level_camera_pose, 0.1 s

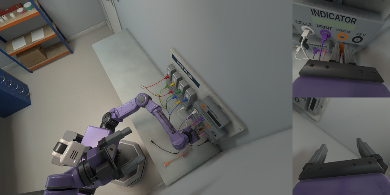R -90 450 68, 85 16 50, -28 -68 68, 94. L 240 975 238, 76 50 42, 48 0 -88, 15. Base. Camera 1235, -10 89 45, 99 12 0
R477613267585516550472432568094 L560744309576550542548500412015 B500500500

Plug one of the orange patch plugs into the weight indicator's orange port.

L560744310576550542548500412000
